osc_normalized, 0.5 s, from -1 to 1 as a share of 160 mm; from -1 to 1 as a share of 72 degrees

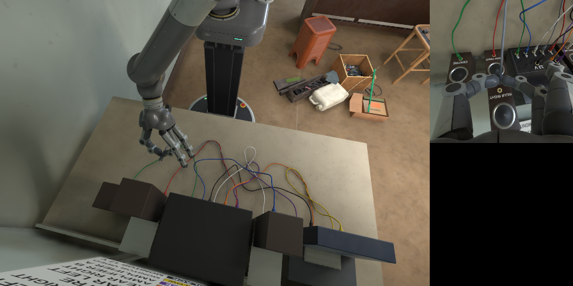R 655 -80 216, 56 17 -81, 0 98 20, 4, tips 0 -17 159, 30 94 177, 0 11 161, -30 95 177. Base. Camera 876 158 863, -42 -10 -90, -22 98 0

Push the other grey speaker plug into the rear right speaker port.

[0.257, -0.002, -0.037, 0.000, 0.000, 0.000, 1.00, 0.000, 0.000, 0.000, 0.000, 0.000, 0.000, 0.000, 0.000, 0.000, 0.000, 0.000, 0.000, 0.000, 0.000, 0.000]
